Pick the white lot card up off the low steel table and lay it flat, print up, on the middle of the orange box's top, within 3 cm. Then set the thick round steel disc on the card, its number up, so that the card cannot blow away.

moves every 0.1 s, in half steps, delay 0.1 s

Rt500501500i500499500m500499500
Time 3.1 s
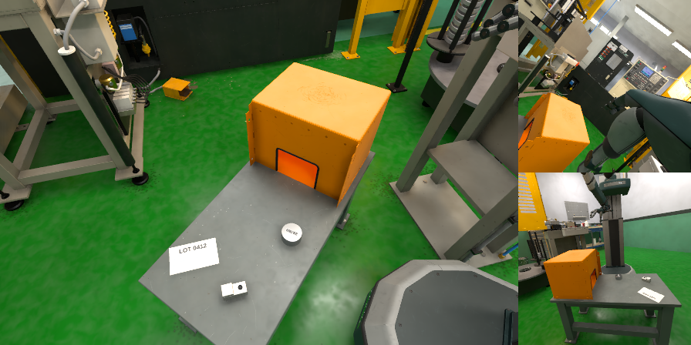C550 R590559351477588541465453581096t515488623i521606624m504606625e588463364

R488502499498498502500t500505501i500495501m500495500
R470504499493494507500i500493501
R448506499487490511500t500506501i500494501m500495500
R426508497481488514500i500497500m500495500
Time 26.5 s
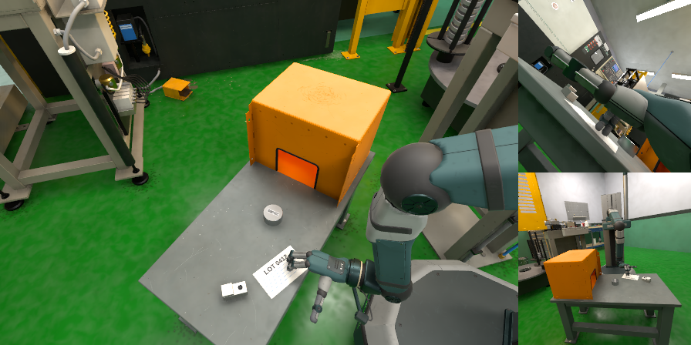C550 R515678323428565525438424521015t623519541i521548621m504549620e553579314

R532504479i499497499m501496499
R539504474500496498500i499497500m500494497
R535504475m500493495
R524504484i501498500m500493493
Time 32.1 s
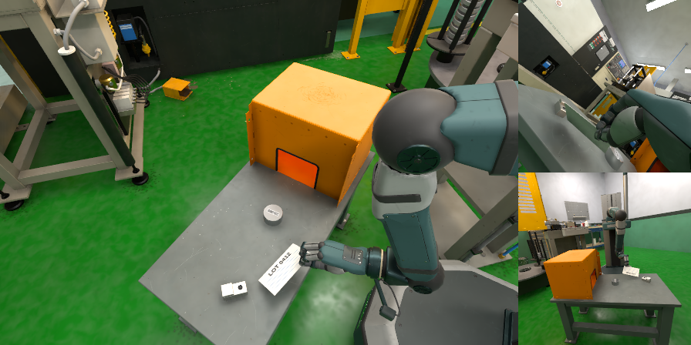C550 R521658319437575520428434524000t513539624i519550622m503548620e545554315

R489452507495500487500
R494476503
hold
R500500500500500500500
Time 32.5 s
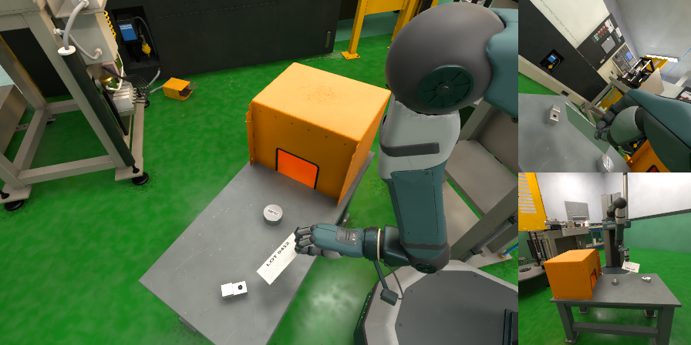C550 R519647320446582518422443526000t513539625i519550622m503548620e543536316

hold
R502504500
R506520497501500506500
R513538493505500513500
R521552488506498517500
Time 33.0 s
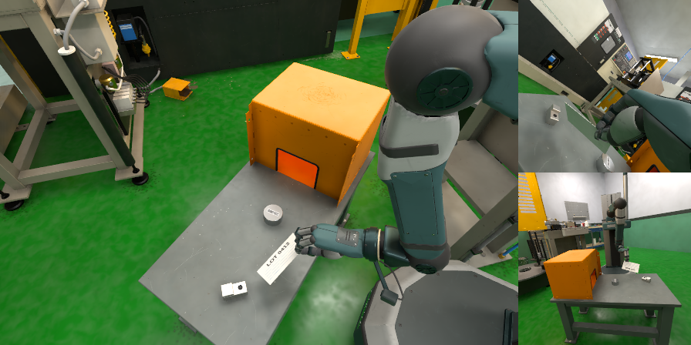C550 R519648320444581518423441526000t513539625i519550622m503548620e543539316

R523556488506498519500
R523558488506500519500
R523556488504500517500
R519548490503500512500
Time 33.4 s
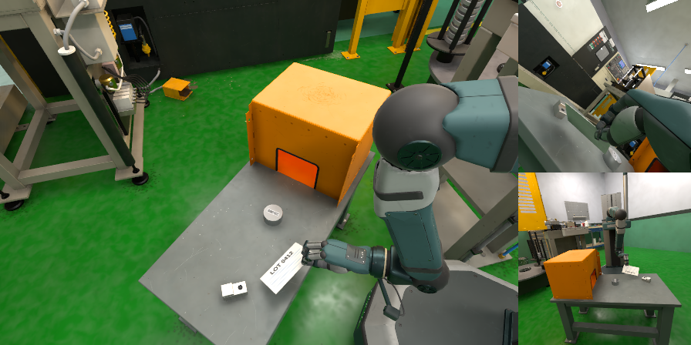C550 R523659318434572521431431522000t513539625i519550622m503548620e546559315

R515542493
R513536495
R513534495
R510530497
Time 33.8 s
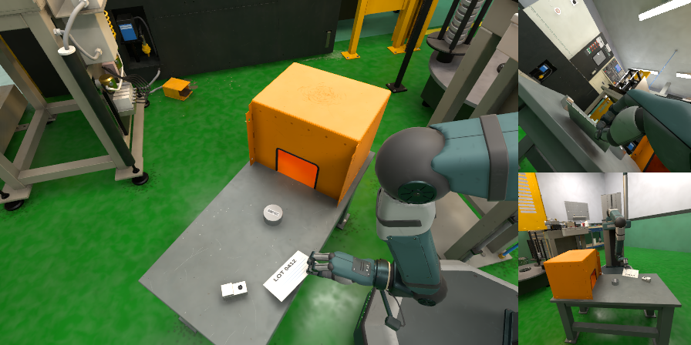C550 R527669316430568522435427521000t513539625i519550622m503548620e550572313

R508528497
R508528497
R506524499
R504516498500500498500
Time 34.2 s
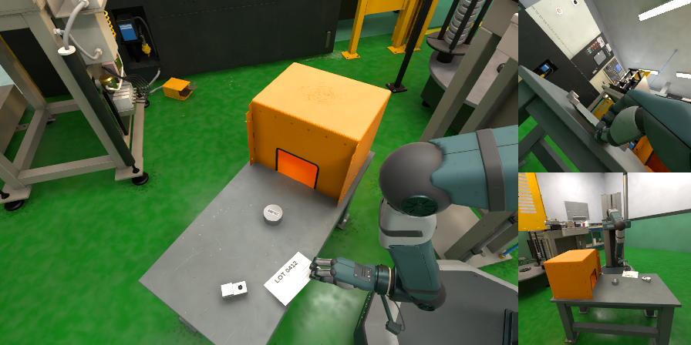C550 R529675316430568522435427521000t513538625i519550622m503548619e552578312

hold
hold
hold
R498502502
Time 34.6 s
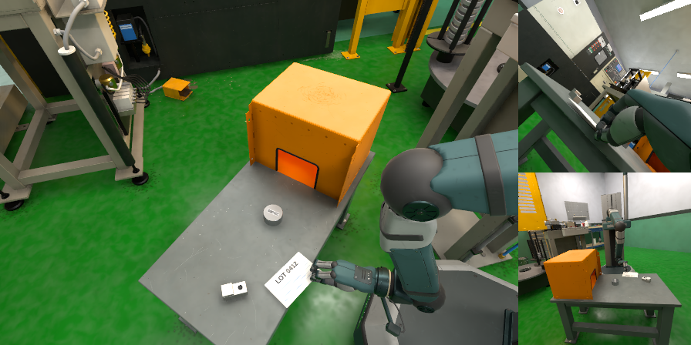C550 R529677316430568522435427521000t513537625i519549622m503549619e553579312

R496504504
hold
hold
hold
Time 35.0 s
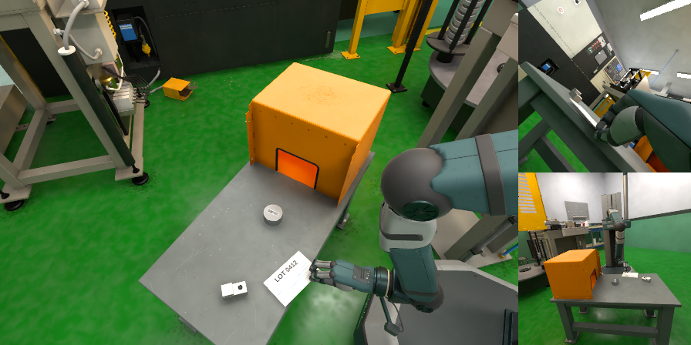C550 R528677316431568522435427521000t513537625i519550622m503548619e553579312

R500502500t503484500i502496499m501500502
Rt508478501i501494498m501499503
Rt511465501i501493498
Rt508470499i500499499m501501501
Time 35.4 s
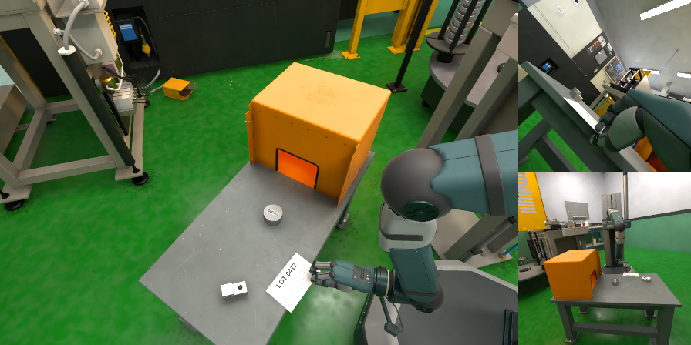C550 R529677316431569522435427521010t518522626i521545620m504548621e553580312

Rt498476498i500502501m501501499
Rt493481495i500504501
Rt493487497i500503501m500500499
Rt496494498
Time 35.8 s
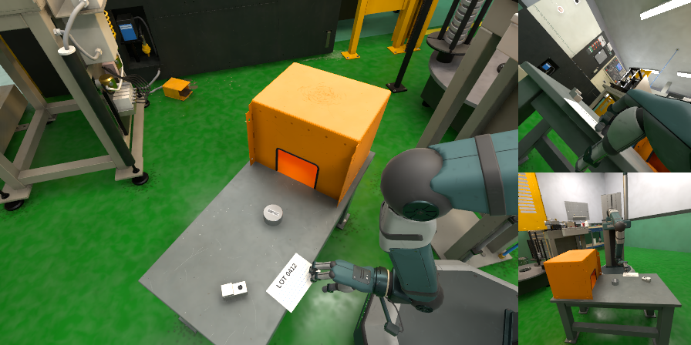C550 R529677316431569522435427521043t518489624i521546621m505548621e553579312

hold
hold
R500490500
R496484500500500502500
R478488498501498506500
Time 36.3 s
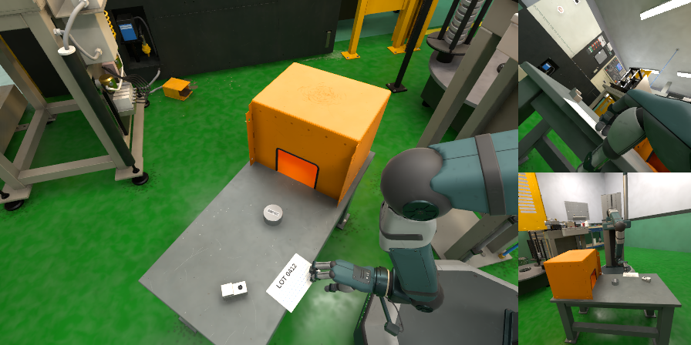C550 R529677316431569522435427521047t516486622i521547621m505548620e553579312

R460498494503494508500
R463506492
R476510494502496504500
R490514497
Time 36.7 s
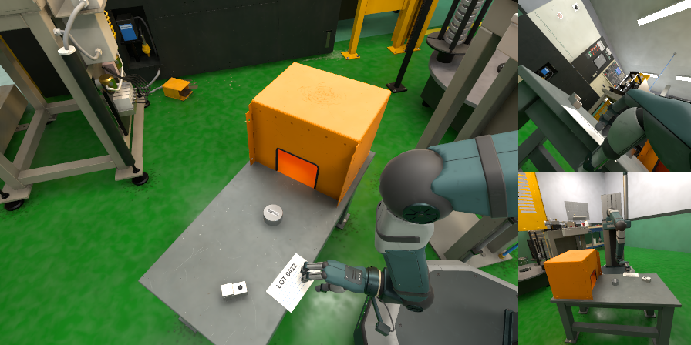C550 R522676315427565521437424518047t516486622i521547621m505548620e552578310

R496516500
R500510500
hold
Ri499499500m499499499
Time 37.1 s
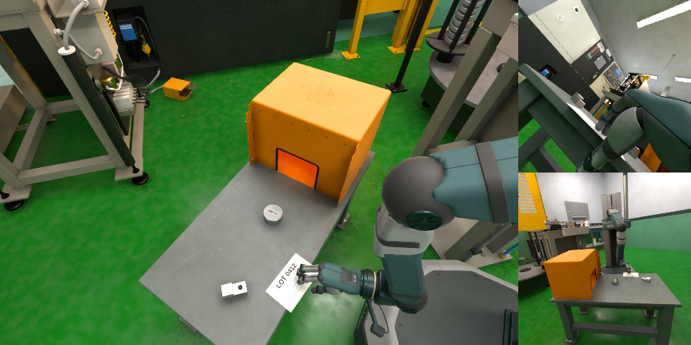C550 R521678315426564521438423518048t516486622i521548621m505549620e553581309

R500504500m499498499
Rt500507502i499498500m499499501
Rt498516502i500497499m500500501
Rt498527504
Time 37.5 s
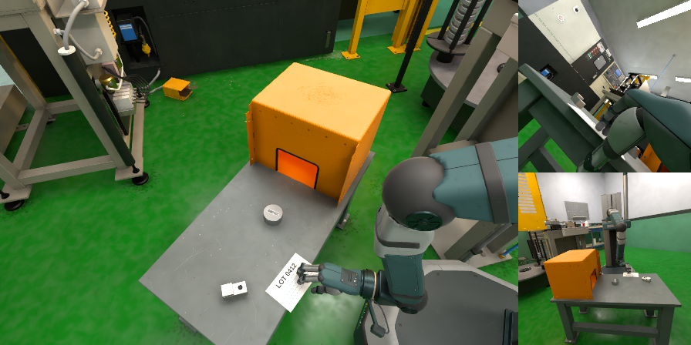C550 R521678314426564521438423517045t515490623i520548622m504550621e553581309

Rt498533503i501496498m501498499
Rt500531500i501496497m501497497
Rt502525498m501496497
Rt502520496i500496496m501495496
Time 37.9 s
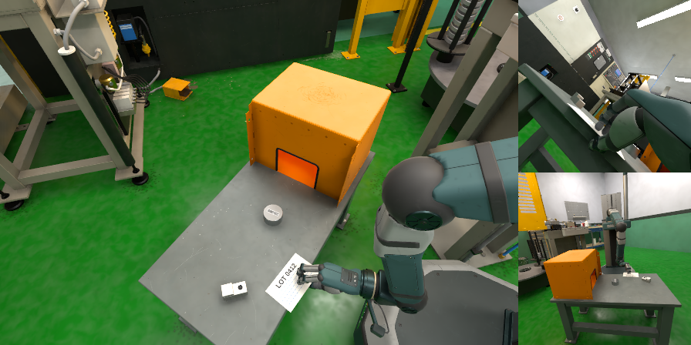C550 R521678315426564521438423518011t514523627i522548622m505549620e553581309

Rt502525494i498494496m500494496
Rt502531491i498492496m500493496
Rt501532491i498490497m499491497
Rt501532489i498491498m500489496
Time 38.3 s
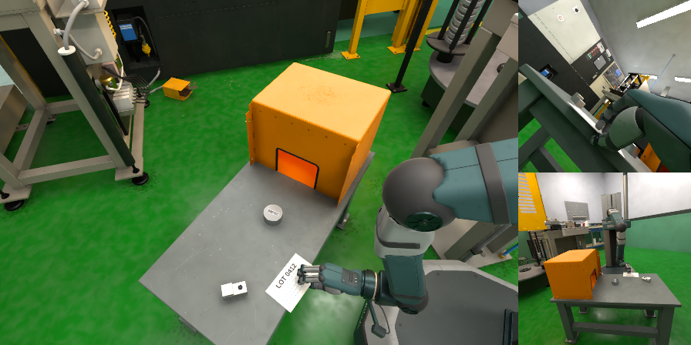C550 R521678314426564521438423518007t515528626i521550621m505551620e554581309

Rt500532489m501489497
Rt499533487i499490496
R494504501
R498498500t500509497i502500498m502498498
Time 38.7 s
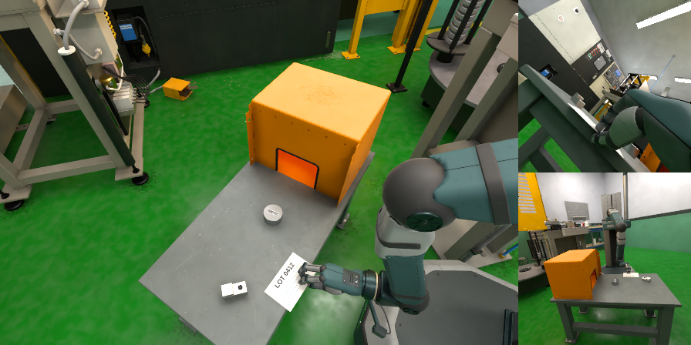C550 R522678314426564521439423517003t515530626i520547622m502549621e554581309

R500488498t501515495i502504500m502498496
R500470498t501519493i502506500m502497495
R496450500496500496500t501522492i501502499m502495495
R485426507495500487500t500521493i499497498m501495497
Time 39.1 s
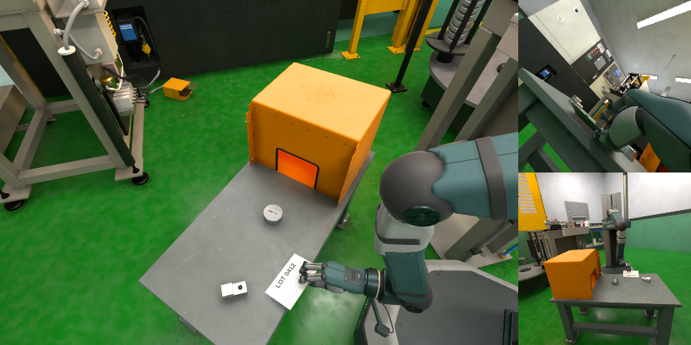C550 R522673314427565521438424517000t516538623i522553622m504549619e552578309

R479410512494502477500t498517495i497490497m501493498
R477404514493502473500
R481412512493502473500
R485430511494502479500
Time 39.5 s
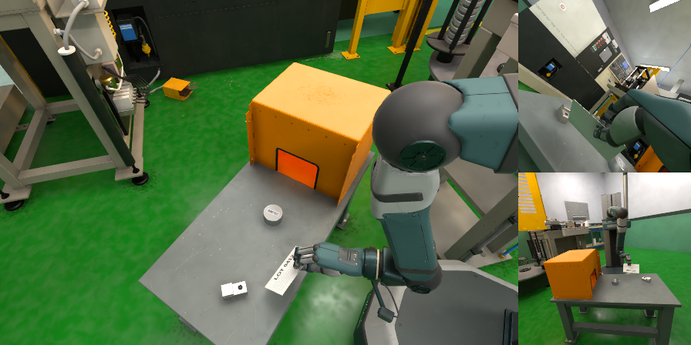C550 R518655316438576518427436522000t516539624i520553623m506550621e544554312

R489452509495502485500
R493476505
hold
hold
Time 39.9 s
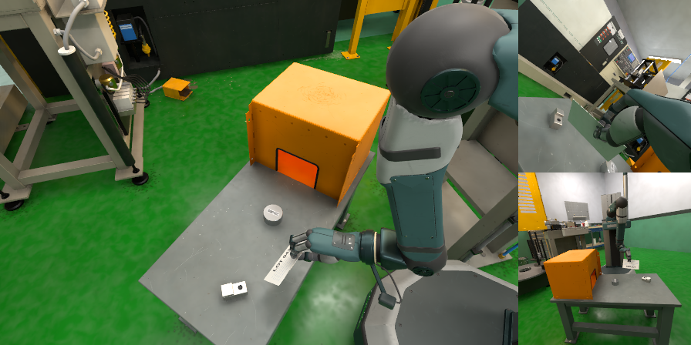C550 R517647317445582516421443524000t516539624i520552623m506550621e543536314

hold
R505482515500504500500
R509462533500508500500
R515442550500514500500
R518428562500518500500
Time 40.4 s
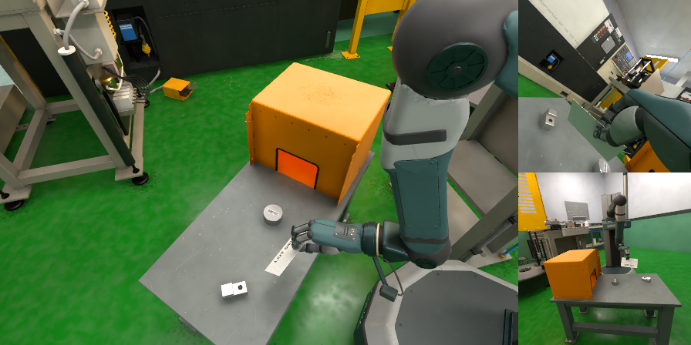C550 R518642322446582519422443527000t516539624i520552623m506550621e544532316

R521420570500520500500
R523418575500520500500
R523416575500520500500
R523416575502520500500
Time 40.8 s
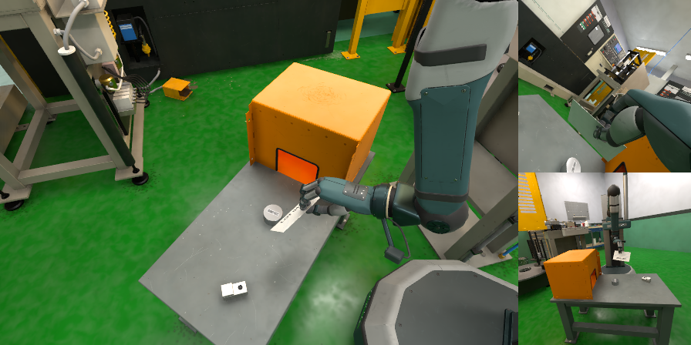C550 R522625337449582525427443538000t516539624i520552623m506550621e551514325

R523416575502520500500
R523418575500518500500
R523418575500518500500
R523418577500518500500
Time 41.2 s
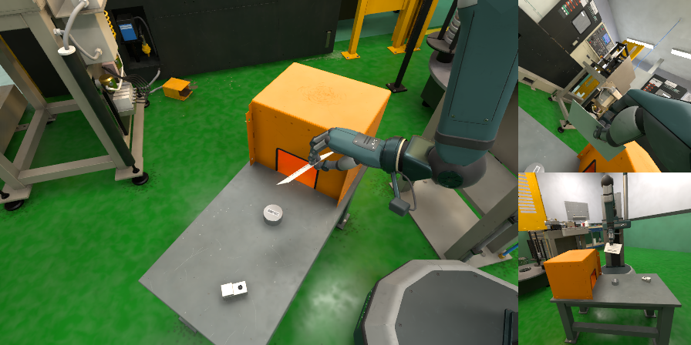C550 R527607352453582532433443547000t516539624i520552623m506550621e563495330

R524422581502518500500
R526430585502520500500
R529444591502520502500
R533458600504522502500
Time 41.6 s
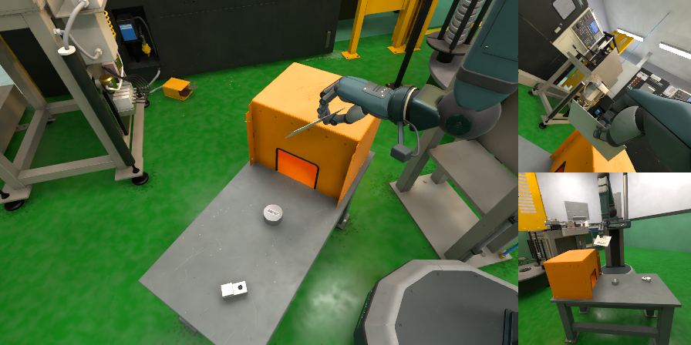C550 R532592369458582539440443556000t516539624i520552623m506550621e579478330

R534476606506522505500
R536492608506522505500
R536512606508520505500
R536526604508520505500
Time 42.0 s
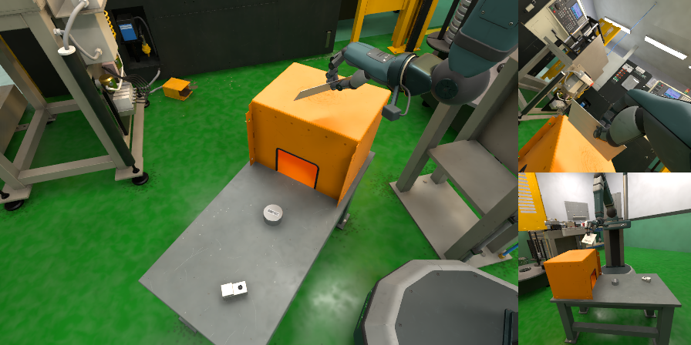C550 R539587391462579548451439562000t516539624i520552623m506550621e587476334

R534536604510518505500
R531542597510516505500
R519556570511510507500
R506566543511506507500
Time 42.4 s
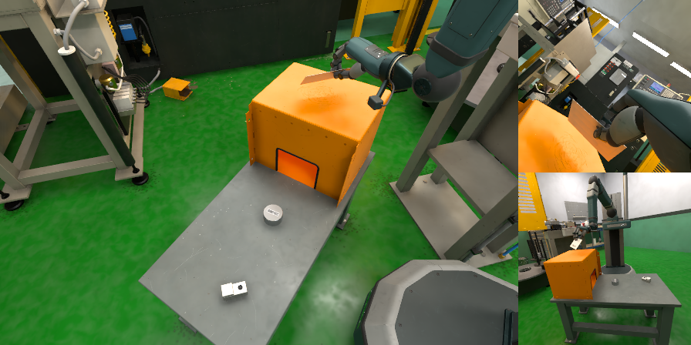C550 R545595412465575557461433564000t516539624i520552623m506550621e588487347

R500562520
R501548506504500500500
R502540500
R500534500
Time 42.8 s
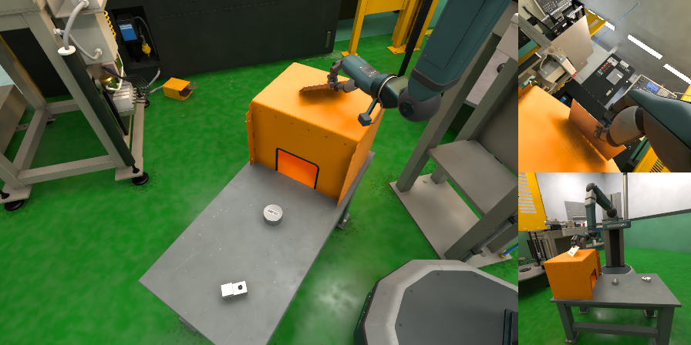C550 R545606416464571561464430561000t516539624i520552623m506550621e585501355

R500522500
Rt500498500i501495498m498498499
R500504500t499497499i501492496m499496498
Ri500489495m499495498
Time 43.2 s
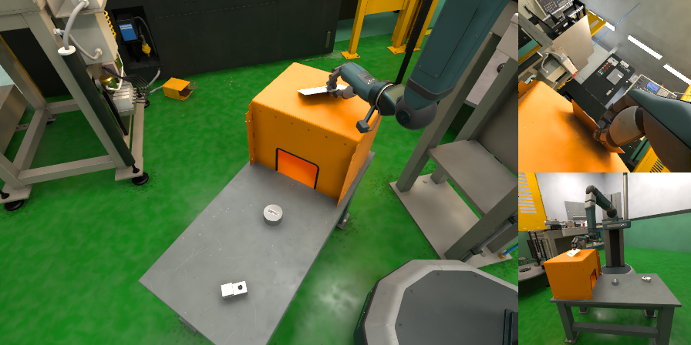C550 R545610416464571561464429561000t515535625i520550622m505549620e584505357

R500500498498500500500i499492496m500497499
R500498496492500497500t500503500i500501500m500501501
R502498496487500493500t501503500i500506502m500504501
R505498494481500488500t501500500i500507502m500507501
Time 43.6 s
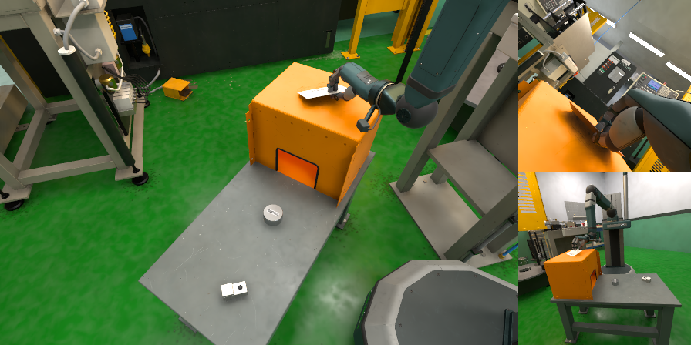C550 R545610415465574558463432563000t515532625i521547621m505546619e584504357

R505498490477500486500t500497500i500507502m500507501
R505500488475500486500t500489499i500517502m500514503
R505502490475500486500t500492499i500514502m500514504
R507502491473500483500t500496500i500510502m500512504
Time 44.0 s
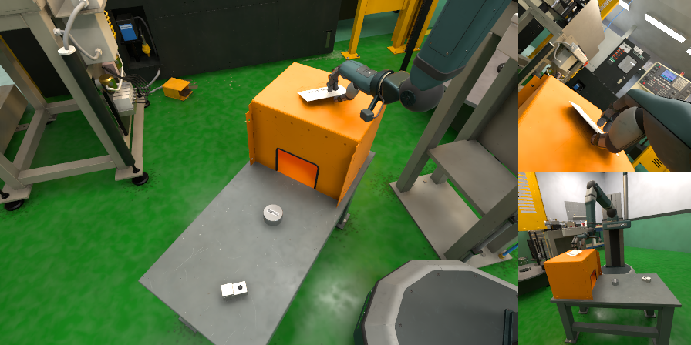C550 R546611413473585545457447573019t515526625i521561624m505559622e586496353

R507500491473500483500i500504501
R507500491475500486500t500501500m500504501
R505502490475500486500
R507502491473500485500
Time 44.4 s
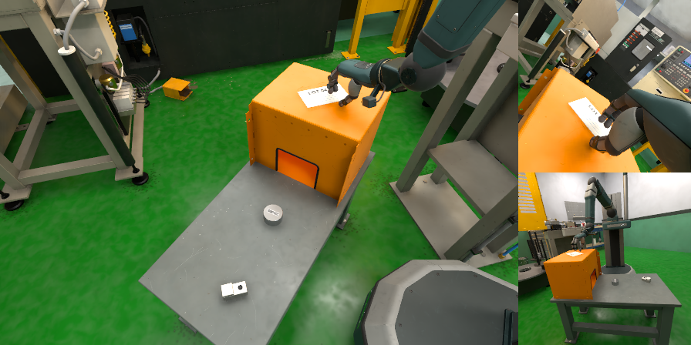C550 R548612410483594529452467581029t515525625i521568625m504568625e589489349

R507494489475500486500
R509464487485500490500
R510434485492500495500
R507434487
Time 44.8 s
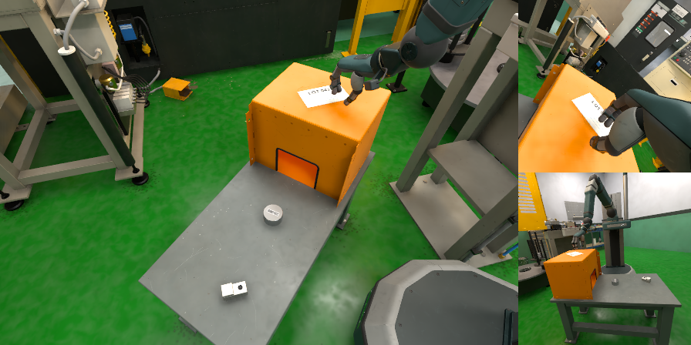C550 R550607407491598515450482585029t515525624i521568625m504569625e591483345

R505452490
R502476496
hold
hold
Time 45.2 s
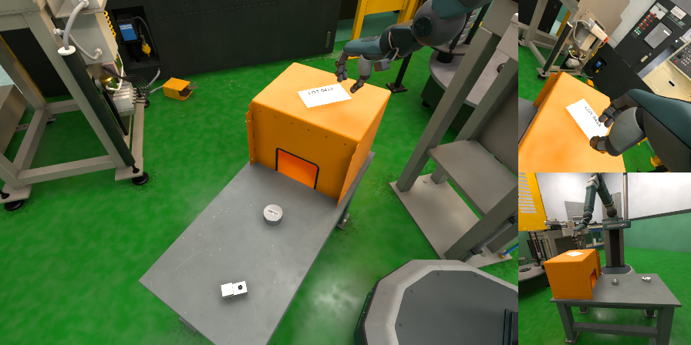C550 R551598406491599515450483585029t515525624i521568625m504569625e595475338

hold
R483500484498500504500t500488500i500512500m500512500
R463500464495498508500t500476500i500524500m500520501
R443500444495498512500t500474500i500526500m500526500
R430500431492496515500
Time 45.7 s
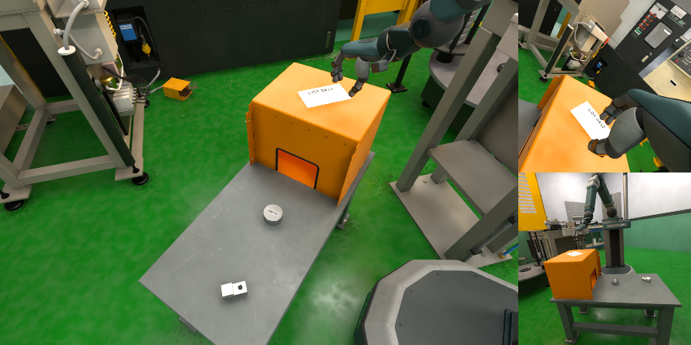C550 R547599402489599513450483585051t515514625i521580626m504580625e594474337

R423504422488496517500
R421512420486498517500
R423526422486498517500t500499500
R425538424484500519500
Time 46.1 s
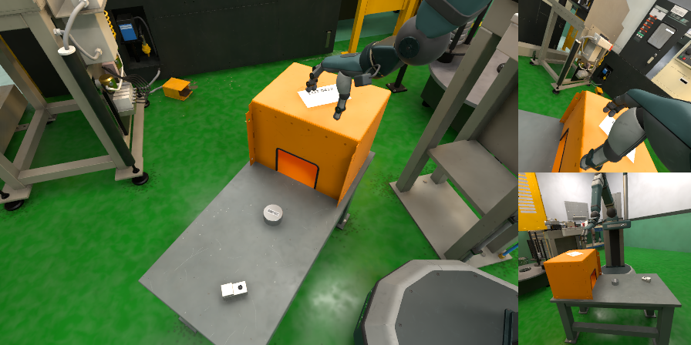C550 R532600387477597505450484585086t515497624i521597625m504597625e587475332

R430554431482504518500
R438570438482506518500
R447586447482508518500
R458596456484510517500
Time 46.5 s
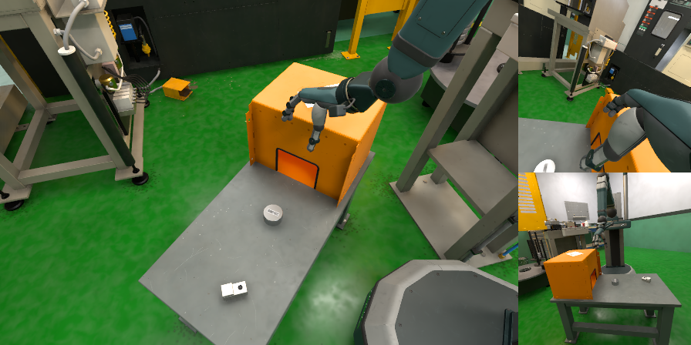C550 R518610372465594494454488588086t515496624i521597625m504597625e575483332

R469604467484510517500
R476608474485512515500
R480610480485512515500
R484610482485512513500
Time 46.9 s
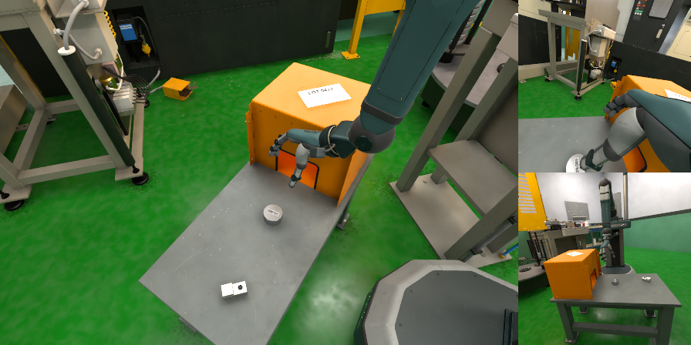C550 R510632365454588487462494592086t515496624i521597625m504597625e562503336

R489608487487510511500
R493600491491508507500
R496578496
R500554498
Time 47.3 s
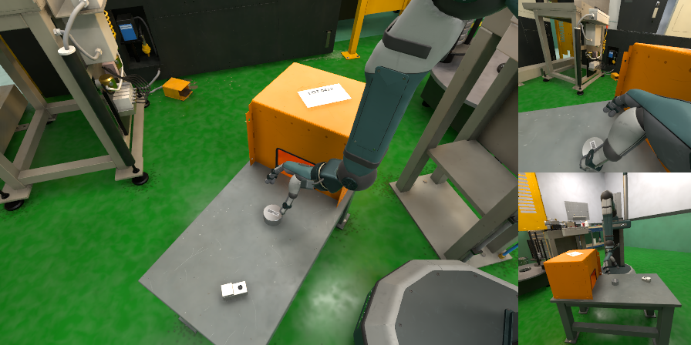C550 R507654361447583482469500595086t515496624i521597625m504597625e555525338

R502526502
R502508502
hold
hold
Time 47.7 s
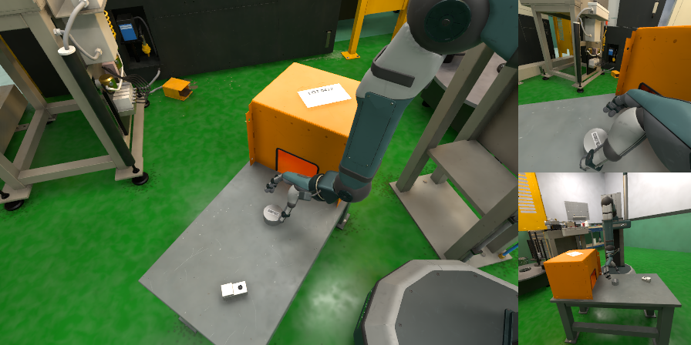C550 R506662361446582482469500595086t515496624i521597625m504597625e555533338

R496518500500500500500t500505500i500495500m500495500
R492536499
R492546499i500495500m500495500
R496544500t500504500i500495500m500495500
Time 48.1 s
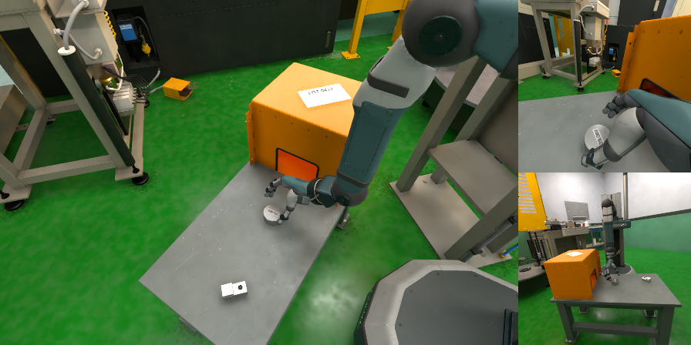C550 R505667361446582482469501595077t515501625i521592625m504593625e554536338

R498540500500500500500t500504500i500495500m500495500
R500532500t500504500i500495500m500495500
R502518500t500504500i500495500m500495500
Rt500504500i500495500m500495500
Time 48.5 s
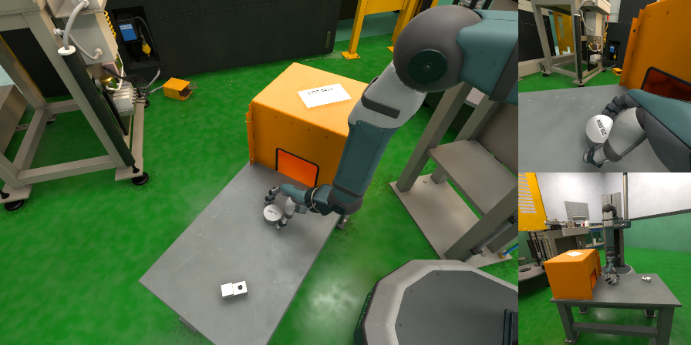C550 R505674360446582482469501595067t515505625i521586625m504587625e554545337

Rt500504500i500495500m500495500
Rt500504500i501495500m500495500
Rt500504500i501495500m500495500
Rt500504500i501500500m500495500
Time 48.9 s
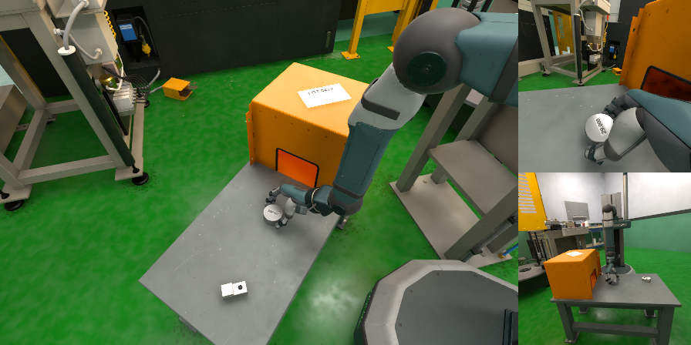C550 R505675361446582482469501595057t515510625i521581625m505581625e554546337

Rt500504500i500501500m499500500
Rt500504500
Rt499500500i499499500m500499500
Rt501513498i499490499m500494499
Rt502527495i499482497m500490498
Rt503536490i500476495m500487497
hold
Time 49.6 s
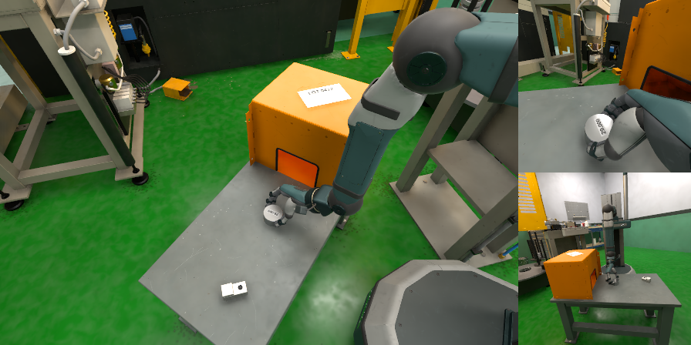C550 R505675361446582482469501595049t515515624i521578625m504579625e554546337

Rt503537489i499475494m501485496
R498496500
R498482500
R500464502
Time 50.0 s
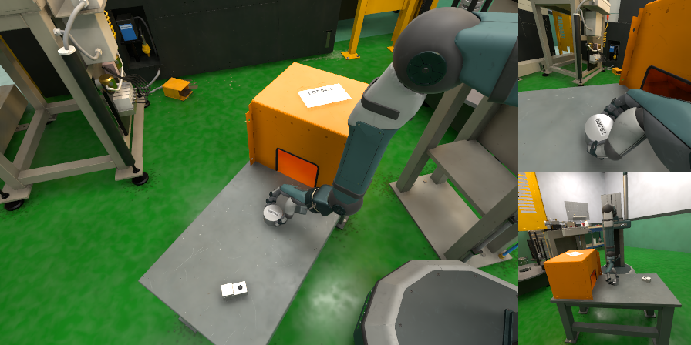C550 R505674361446582482469501595048t515516624i521578625m504578625e554546337

R501440506
R505424509500502500500
R509422513500504500500
R510430517
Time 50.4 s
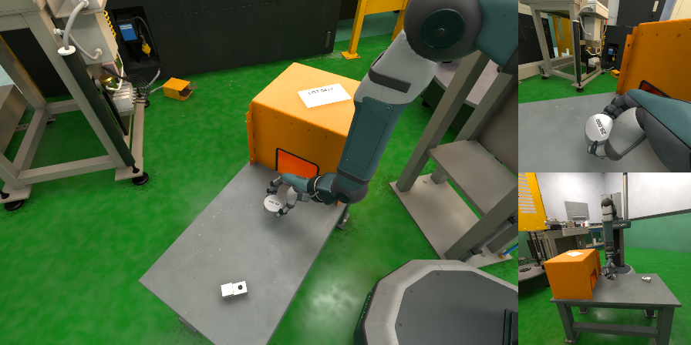C550 R506662362446582482470501595048t514516624i521578625m504578625e555535338

R509446515500504500500
R505462511
R504480504
hold
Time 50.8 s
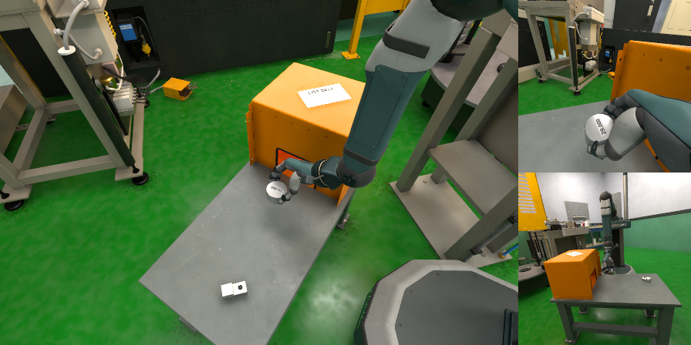C550 R508652365446582484472501596048t514516624i521578625m504578625e557524339

hold
hold
R500472500
R500442500
R500412500
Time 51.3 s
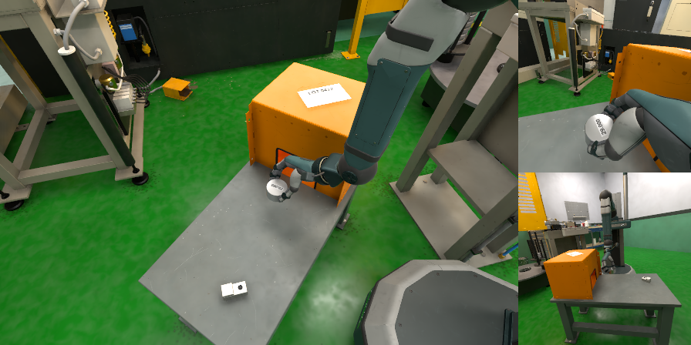C550 R508649365446582484472501596048t514516624i521578625m504578625e557521339

R500396500
R502386504
R507382511500502500500
R514384521500506500500
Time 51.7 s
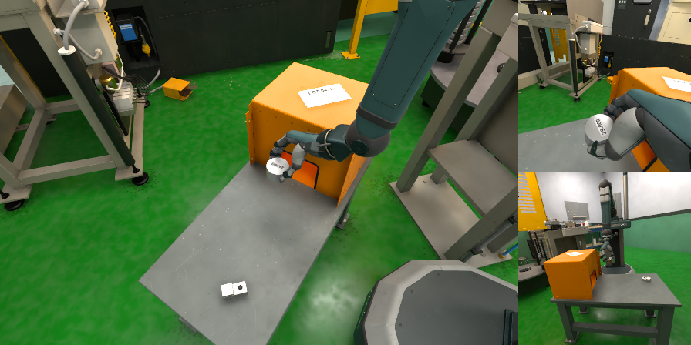C550 R508627366446583484473500596048t514516624i521578625m504578625e562503336

R521390532500508500500
R531402549500512500500
R540416564500516500500
R551434577500518500500
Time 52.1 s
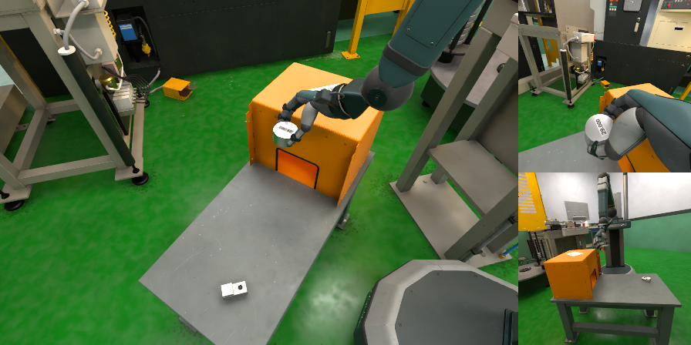C550 R513606374445582488480500598048t514516624i521578625m504578625e574484332

R556450586500520500500
R561470592500522500500
R563482599500522500500
R565492599500522500500
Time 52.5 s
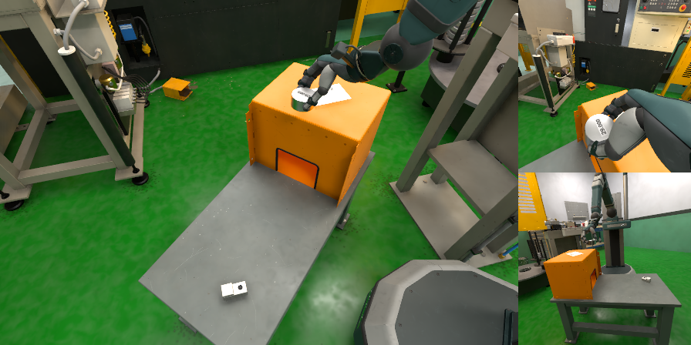C550 R525597393443582496494501600048t514515624i521578625m504578625e585477334

R567496599500522500500
R565506595500520500500t505537489
R558516586502518500500
R543540558502512500500
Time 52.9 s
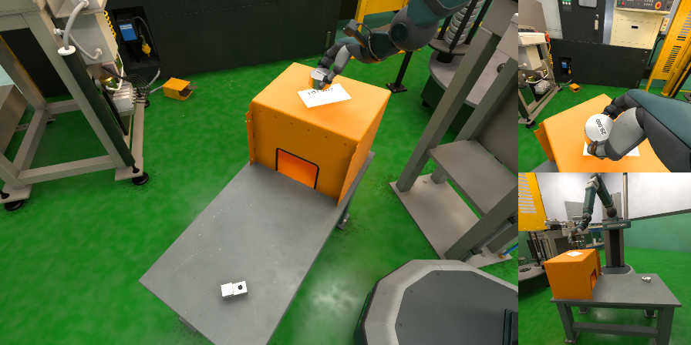C550 R537598413444582505510501600048t514516624i521578625m504578625e591480342

R523556530
R511552509
R504536502
R504524500
